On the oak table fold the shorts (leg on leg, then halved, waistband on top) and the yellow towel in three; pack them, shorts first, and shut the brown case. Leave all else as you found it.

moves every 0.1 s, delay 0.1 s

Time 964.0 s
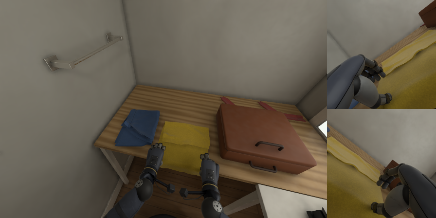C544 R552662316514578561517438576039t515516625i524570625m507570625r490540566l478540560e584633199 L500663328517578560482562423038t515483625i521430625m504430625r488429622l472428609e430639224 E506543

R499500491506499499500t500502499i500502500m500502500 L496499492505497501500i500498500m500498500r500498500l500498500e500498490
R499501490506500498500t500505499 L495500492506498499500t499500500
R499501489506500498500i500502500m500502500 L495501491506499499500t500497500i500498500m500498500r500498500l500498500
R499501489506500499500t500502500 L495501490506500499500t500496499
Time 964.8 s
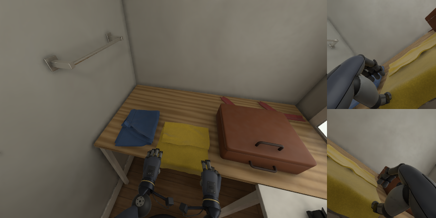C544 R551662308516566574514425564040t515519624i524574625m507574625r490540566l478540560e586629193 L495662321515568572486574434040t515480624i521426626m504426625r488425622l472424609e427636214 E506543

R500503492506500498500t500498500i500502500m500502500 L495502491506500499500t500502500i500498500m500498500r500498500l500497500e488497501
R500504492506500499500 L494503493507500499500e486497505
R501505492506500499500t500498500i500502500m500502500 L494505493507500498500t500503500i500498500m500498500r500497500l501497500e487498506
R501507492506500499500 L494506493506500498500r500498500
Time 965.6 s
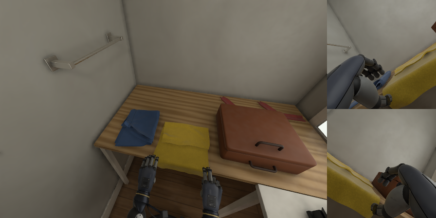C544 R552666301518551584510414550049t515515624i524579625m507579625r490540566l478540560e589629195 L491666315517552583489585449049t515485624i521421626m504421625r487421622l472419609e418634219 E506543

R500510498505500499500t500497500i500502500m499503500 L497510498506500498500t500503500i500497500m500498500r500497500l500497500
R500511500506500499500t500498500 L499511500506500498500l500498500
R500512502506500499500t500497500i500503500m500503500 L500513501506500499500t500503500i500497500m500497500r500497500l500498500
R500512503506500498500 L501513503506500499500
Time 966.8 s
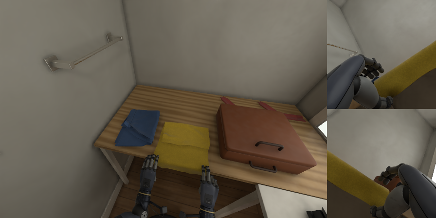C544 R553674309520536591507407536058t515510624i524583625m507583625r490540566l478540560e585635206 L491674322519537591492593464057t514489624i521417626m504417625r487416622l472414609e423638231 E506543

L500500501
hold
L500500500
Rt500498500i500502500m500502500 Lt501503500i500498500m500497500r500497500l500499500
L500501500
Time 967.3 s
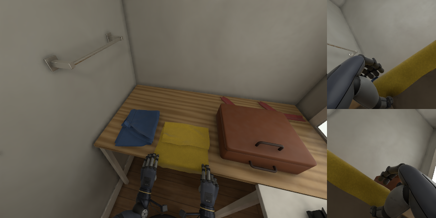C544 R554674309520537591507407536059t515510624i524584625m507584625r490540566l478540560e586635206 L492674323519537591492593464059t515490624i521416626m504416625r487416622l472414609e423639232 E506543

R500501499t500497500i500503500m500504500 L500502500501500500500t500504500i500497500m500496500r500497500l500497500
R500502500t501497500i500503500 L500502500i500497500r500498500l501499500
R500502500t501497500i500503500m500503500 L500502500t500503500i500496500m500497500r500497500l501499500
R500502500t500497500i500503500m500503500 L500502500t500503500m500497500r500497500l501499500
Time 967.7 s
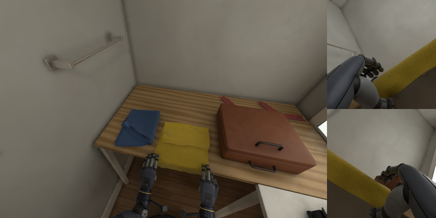C544 R554675309520536591507407536066t515506624i524588625m507587625r490540566l478540560e585635207 L491675323519536591492593464066t515494624i521412626m504412625r487412622l473412609e424639232 E506543

R500502500500501500500t500497500m500503500 L500502500t500503500i500498500r500497500l500498500
R500501502 L501501502l500497499
R501500504 L501500504501501499500i500499500m501499500l500497499
R501499506t500499500i500501500 L501500506i500499500r500499500
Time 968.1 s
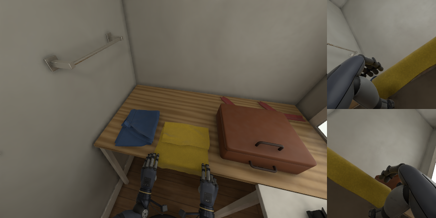C544 R554675310520536591508407536071t515504624i524589625m507590625r490540566l478540560e585635207 L492676324520536591492593465071t515497624i521410626m504410625r487409622l473409609e424639233 E506543

R501499506 L501500506500500500500m500499500
R501499504t500501500i500499500m500499500 L501498504t500497500i500501500m500501500r500501500l500501500
R501497501 L501496502t500492500i500503500m500502500r500502500
R500495500t500503500i499497500m500497500 L500495500t500499500i500499500m500501500r500504500l500503501
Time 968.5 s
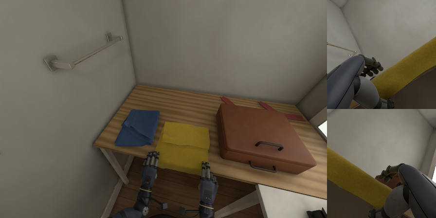C544 R554674312520536591508407536071t515504624i524589625m507590625r490540566l478540560e585635208 L492675325520536591492593465068t515494624i521411626m504411625r487410622l473409608e424639234 E506543

R499495498t500507500i499496500m500497500 L499495498t500493500i500503500m500503500r500506500l499505501
R499495497t500504500m500497500 L499495496t500499500i500501500m500502500r500502500l500503501
R499495496t500506500i500496500m500497500 L499495496i500504500m500504500r500502500
R500496496t499500500i500499500 L499496496t500497500i500501500m500501500r500503500l500503500e499499493
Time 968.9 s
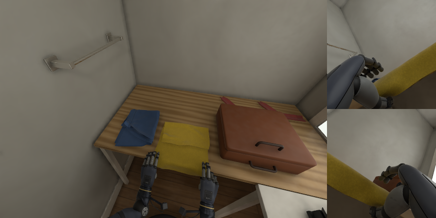C544 R554672311520537591508407536061t515509624i523585625m507586625r490540566l478540560e586635207 L492673324520536591492593465062t515490624i521413626m504413625r487414622l473412609e423639233 E506543

R499496495t500501500i500499500m499500500 L499497495t500499500m500501500r500501500l500502500
R499497495t500506500i500497500m500497500l501500499 L499497495t500498500i500501500m500501500r500504500l500504500
R499497495t500503500i500496500m500495500l501499500 L499497495t501489499i500506500m500504500
R499497495t500507500i500496500m500496500 L499497495t500498500i500504500m500505500
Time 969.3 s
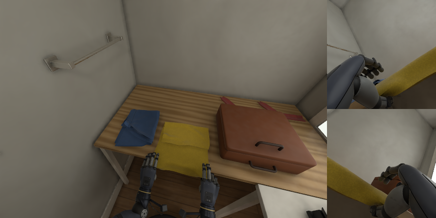C544 R554671309520537591508407536054t515514624i523582625m506583625r490540566l479539559e586634205 L491671322520536591492593465055t515486624i521416626m504416625r487418622l473417610e422638230 E506543

R499497495t500499500i500499500m500499500e499498494 L499497495i500504500
R499497495t500503500i500498500m500498500e498499494 L499497495t500494500i500504500m500503500r500504500l500504500
R498497495t501509499i500495500m500495499r500500498l500501498 L499497495t499500500i500502500m500502500r500502500l500501500
R498496495t500499500i501500500m500498500r500500501l500501500 L499496496t500496500i500503500m500502500r500505500l500505500
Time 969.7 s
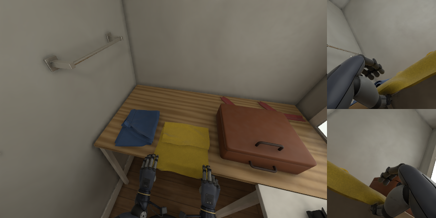C544 R553670306520537591508407536046t515518624i523578625m506579625r490540565l479539559e586633203 L491670320520536591492593465046t515481624i521421626m504420625r487421622l473420610e421638229 E506543

R499496496t500507499i500496500m500496500r500500499l500500499 L499496496t501488498i500508499m500505499r500506500l500505500
R499496496t499498500i500499500m500500501r500500501l500500501 L499496496t500498500i500502500m500501500r500504500
R499496496t500503500i500495500m500496500 L499496496t501488498i500507499m500505499r500504500l500503500
R499495496t500502500i500498500m500498500 L499495496t499502500i500501500m500500501
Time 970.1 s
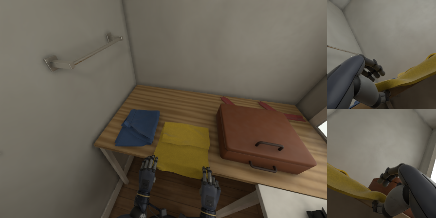C544 R553668305520537591508407536041t515520624i524575625m506576625r490540565l479539559e587632201 L491668318520536591492593465035t516475624i521426625m504424625r487427622l473425610e420637227 E506543

R499496497t500499500i500499500m500499500 L499496497t500490498i500507499m500503500r500503500l500503500
R500498498t500504500i500498500m500497500 L499498498t499507501i500499500m500503500r500499500l500499500
Rt501514497i499492499m500492498r500500498l500500498 Lm500503500
Rt500501500i500499500m500499500r500500501l500499500
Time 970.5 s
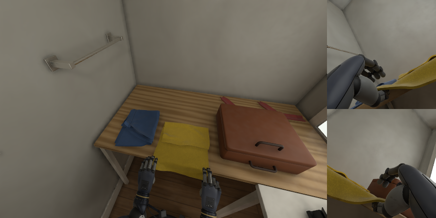C544 R552667304520537591508407536031t515526623i523571625m506571625r490540565l479539559e587632200 L490667317520536591492593465033t515476624i521428625m504427625r487427622l473425610e419637226 E506543

Rt500495501m500501501r500500501
Rm500503501
hold
hold
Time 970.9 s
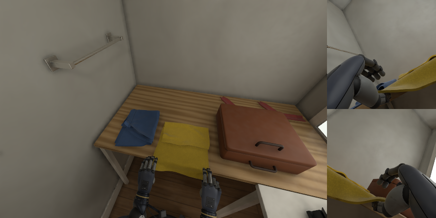C544 R553667304520537591508407536037t515521624i524572625m506573625r490540566l478538559e587632200 L490667317520536591492593465036t515479624i521427625m504427625r487427622l473425610e419637226 E506543

hold
Rt500501500 Lt500497500i500503500m500503500r500503500l500503500
R500501500t500509498i500497499m500496499r500500499l501501499 L500501500t501492499m500502499r500505500l500505500
Rt500504500i500497500m500497500r499500500l500501500 Lt500498500i500501500m500503500r500503500l500502500
R500501500t500504500i500496500m500496500r499500500 L500501500t500497500i500503500m500505500r500505500l500504500
R500501500t500502501i500497501m500496501r500500501l500500501 L500501500t500498501r500505500l500505500
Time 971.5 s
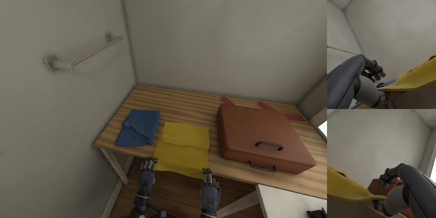C544 R553667304520536591508407536029t515526624i524570625m506570625r490540566l479539559e587632200 L490668317520536591492593465029t515474624i521430625m504430625r487431622l472428610e419637226 E506543

R500502500t500503500i500493500m500496500 L500502500i500507500m500505500r500505500
Rt500504500i500496500m500495500 Lt500497500i500503500m500505500r500505500l500506500
R500501500t500504500i500495500m500495500 L500501500t500495500i500506500m500505500r500505500l500506500
R500501500i500496500m500495500 L500501500m500505500r500505500l500506500
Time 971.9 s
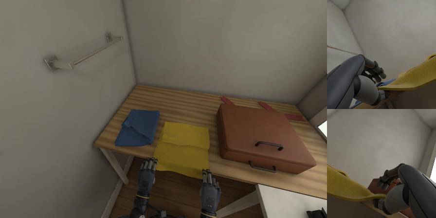C544 R553668304520536591508407536020t515530624i524564625m506564625r490540567l479539560e587632200 L490668317520536591492593465020t515471624i521435625m504437625r487438622l472435610e419637227 E506543

R500502500t500504500i500495500m500495500 L500502500t500496500m500505500r500505500l500506499
Rt499504500i500495500m500495500 Lt500496500i500504500m500505500r500505500l500506499
Rt499504500i500495500m500495500 Lt500495500i500504500m500505500r500506500l500506500
Rt500504500i500495500m500495500 Lt500495500i500504500m500505500r500506500l500505500
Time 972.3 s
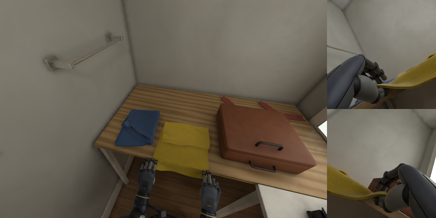C544 R553668304520536591508407536009t515534624i524558625m506558625r490540567l479539560e587632201 L490669318520536591492593465009t515466624i521441625m504443625r487444622l472443609e420637227 E506543

Rt500504500i500495500m500495500 Lt500495500i500504500m500505500r500506500l501505500
Rt500505500i500495500m500495500 Lt500495500i500504500m500505500r500506500l501505500
Rt500505500i500494500m500494500 Lt500494500i500505500m500506500
Rt500507499i500493498m500494499 Lt500492499i500506500m500506499
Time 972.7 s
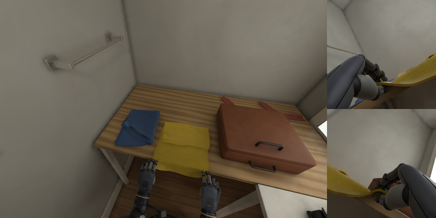C544 R553668304520536591508407536002t515537625i524554626m506553626r490540567l479539560e587632201 L490669318520536591492593465002t515463625i521444626m504448626r487452622l473450609e420637227 E506543

Rt501513496i498493497m499494496r500500499l500500499 Lt500496499i500507499l500501500
Rt503530487i495486494m498485491r500500497l500500498 Li500509498
Rt506544476i493479490m497478486l501500497 Lt502478492i499512495m500507496
Rt507546473i493476488m497477485r500500497 Lt504461482i497519491m501511493
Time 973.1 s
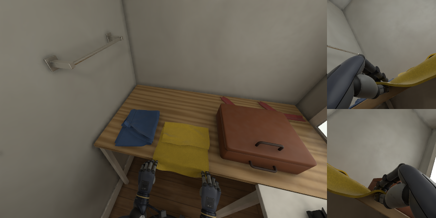C544 R553668304520537591508407536000t514538625i523552626m507552626r490540565l478539558e587632201 L490669318520536591492593465001t515465626i522447626m504450627r487453622l473451609e420637227 E506543

Rr500500497l501501497 Lt506450471i496525486m502515491
Rr500500497
Rr500500497l500500498 Li495526487
Rm497477485r500500497l500500498
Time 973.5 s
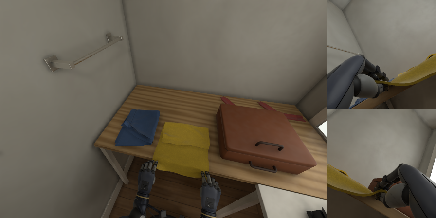C544 R553668304520536591508407536000t514540625i524551626m507551626r490540561l479540555e587632201 L490669318520536591492593465000t514461625i522446626m503451626r487453622l473451609e420637227 E506543

Rl500500498 Li496527486
Rr500501497l500501498 Li497528486
Rl500501498
hold
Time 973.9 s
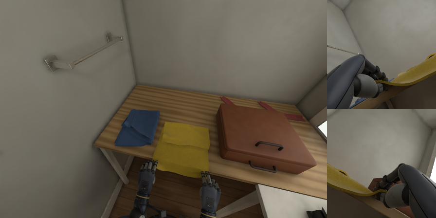C544 R553668304520536591508407536000t514540625i524551626m507551626r490541558l478541552e587632201 L490669318520536591492593465000t514461625i522446627m503451626r487453622l473451609e420637227 E506543

Rr500501499l500501499
R500499500 L500499500
R500497501499500501500r499501499 L500497500499500500500
R500495501498500501500r499501499 L500495501497500501500
R500490503495500501500r500502499 L501490503495500501500
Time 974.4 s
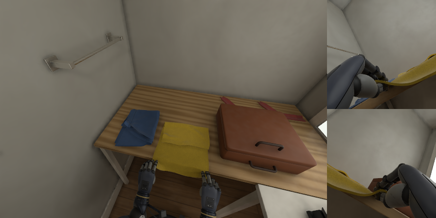C544 R552668304520537591509407536000t514540625i524551626m507551626r490542556l478542551e587632200 L490668318520537591492593464000t514461625i521446627m503451626r487453622l473451609e419636226 E506543

R501485505493500501500 L501485504493500501500
R502482506492499502500r500501500 L502481505492500502500
R502481507490499502500 L502480506490500502500
R502480508490500502500 L502480508490500502500e508499481
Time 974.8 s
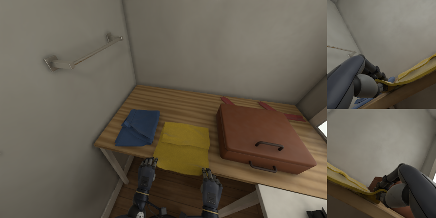C544 R553662306518547586510412546000t513540624i524550626m507551626r490543556l478542551e590629196 L491662320519547586490588454000t514461625i521446627m503451626r487453622l473451609e418635221 E506543

R502481509490500502500 L502481508490500502500e515500479
R502483510490500503500 L502483508490500503500e520501480
R502484510490500503500 L502484509490500503500e524502483
R502485511490500502500 L502484511490499502500e520503492
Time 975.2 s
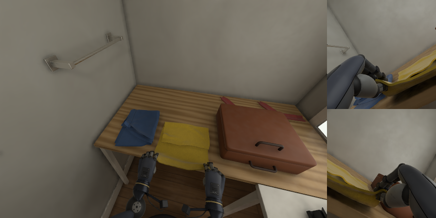C544 R554655310517560578513420559000t513540624i524550625m507552626r490543556l478542551e587629193 L492655323517560578487580441000t514461625i521446627m503451626r487453622l473451609e426635213 E506543

R503485512490500502500 L502484512490499502500e511504505
R503485513490500502500 L503486512490500502500e501505518
R503486513490500502500 L503487513490501502500
R503488514490500502500 L503488513489501503500
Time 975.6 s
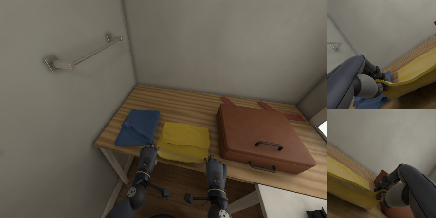C544 R555649315515572568516430570000t513541624i524549625m506552626r490543556l478542551e586631196 L493649328515571569486570430000t514461625i521446627m503451626r487453622l473451609e427638219 E506543

R503490515490500502500 L503490514489500503500
R503491515490500502500 L504492514489500503500
R504492515489499502500 L504492515490500502500
R504493516489499503500 L504492516490500502500
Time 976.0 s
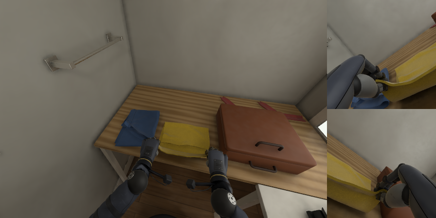C544 R556645320512581557518442579000t513541624i524549625m507552626r490543556l478542551e589634208 L494645333512581557483558420000t514461625i521446627m503452626r487453622l473451609e426640234 E506543

R504493518490500503500 L504493517489500502500
R504494519490500502500 L504494518489500503500
R504495520489500502500 L504495519489500503500
R505495521489500502500 L504495519490500502500
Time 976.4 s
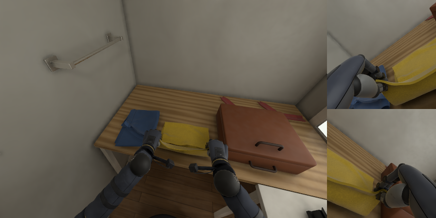C544 R557643328509589544519455587000t513541624i524549625m506552626r490543556l478542551e591635223 L495643340509589544481545412000t514461625i521446626m503452626r487453622l473451609e431640249 E506543

R505496521490500502500 L504495520490500502500e506494539
R504497520490500502500 L504497520490500502500e506492539
R504499520490500503500 L504499519489500502500e509491535
R505500520490500503500 L505501519489500502500e508489533
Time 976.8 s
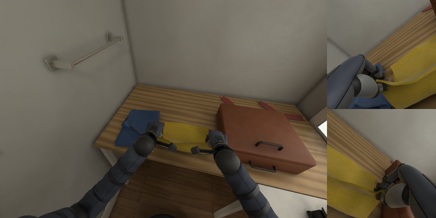C544 R559641336506595530520470593000t513541624i524549625m506552626r490543556l478542551e591635238 L497642348507595530480530407000t514461625i521446626m503452626r487453622l473451609e434637264 E506543

R505503519490500502500 L504502519490500503500e503486535
R504505519490500502500 L504505519490500503500e504487531
R504506520490500502500 L504506519490500502500e504486529
R504507520490500502500 L505507518490501502500e503484530
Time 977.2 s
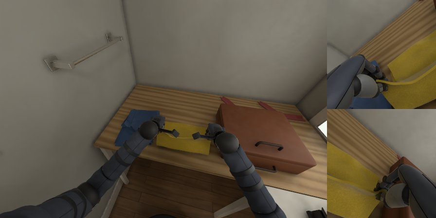C544 R561643344503599515521485597000t513541624i524549625m506552626r490543556l478542551e589633250 L499643355503599515479515403000t514461625i521446626m503452626r487453622l473451609e436631278 E506543

R504508520490500503500 L504508518490500502500e501481530
R505509519490500503500 L504510519489500502500e502480529
R505510519490500502500 L503510519490500502500e503479528
R504513519490500502500 L504512518490500502500e506480525
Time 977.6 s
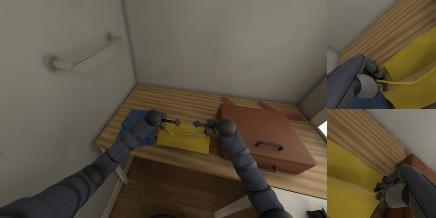C544 R563647352499600500521500598000t513541624i524549625m506552626r490543556l478542551e587630261 L501647363500600499479499402000t514461625i521446626m503452626r487453622l473451609e437623290 E506543

R504514520490500502500 L504513519490500502500e511482521
R505515520490500502500 L504515519490500502500
R504516519490500502500 L504517518490500502500
R504517519490500502500 L504518518490500502500
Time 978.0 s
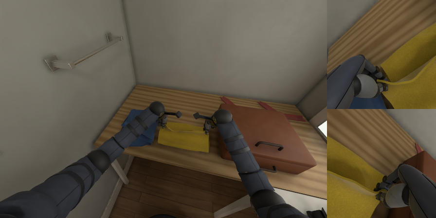C544 R564653360496599484521516596000t513541624i524549625m506552627r490543556l478542551e584625272 L502654370497599484479484404000t514461625i521447626m503452626r487453622l473451609e444616298 E506543

R504518518491500502500 L504517517490500502500
R504517516492500502500 L504516515491500502500
R503515514493500502500 L503515513493500502500
R502510510495500501500 L502511509495500501500
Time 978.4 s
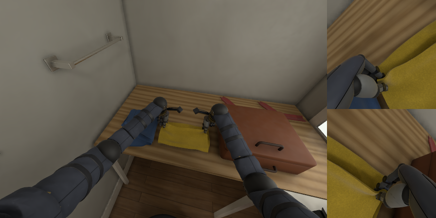C544 R566661366493595471520530593000t513541624i524549625m506552627r490543556l478542551e580619281 L504661376494595470480469407000t514461625i521447626m503452626r487453622l473451609e454608304 E506543

R501506506497500500500 L501506505497500501500
R500502502499500500500 L500502502
hold
L500500500
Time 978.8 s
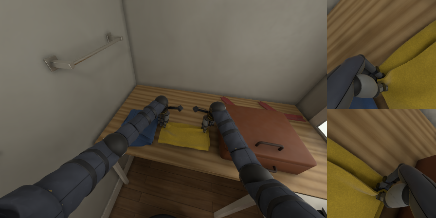C544 R566663369493594467520534592000t513541624i524549625m506552627r490543556l478542551e579618283 L504663378493594466480465408000t514461625i521447626m503452626r487453622l473451609e457605306 E506543

hold
R501501500
R502501502 L501500502
R504501503 L503500503501500500500
